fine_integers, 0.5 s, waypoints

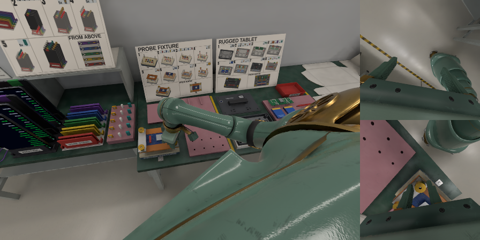R 356 -206 75, 0 -1 -100, -49 87 -1, 33. L 322 470 199, 0 0 -100, 0 -100 0, 110. Base. Head -38 53. Camera 113 -45 623, 47 -37 -80, -62 -79 0
35554,-20617,7489,-7964,30384,-97,3337,32176,47040,19886,-31414,-15,1,11000,0,0,0,-6644,9329

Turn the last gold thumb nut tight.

35561,-20669,7479,-11313,29299,-117,37,32175,47019,19858,-31411,-13,-3,11000,13,22,8,-6621,9327
